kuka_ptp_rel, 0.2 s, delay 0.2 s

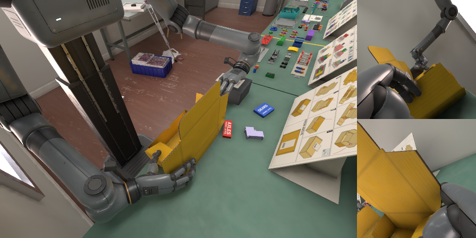R joints -2 12 -3 86 92 -64 -13, 472 -83 882, -23 92 -30, 97 26 4, 96, tips 18 -9 122, 29 107 123, 6 106 125, -18 107 121. L joints 10 34 -4 77 106 -92 -95, 460 233 892, -2 -56 -83, 3 83 -56, 50, tips 17 -13 123, 27 -80 125, 6 -80 125, -16 -80 121. Torso joints 788. Base. Camera 664 -266 1347, -45 51 -73, 80 60 -6

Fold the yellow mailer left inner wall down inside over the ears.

R: GRIP(95.6)
L: PTP_REL {A1 -0.58, A2 -2.40, A3 -1.13, A4 2.61, A5 -0.34, A6 2.03, A7 1.80}
L: GRIP(50.2)
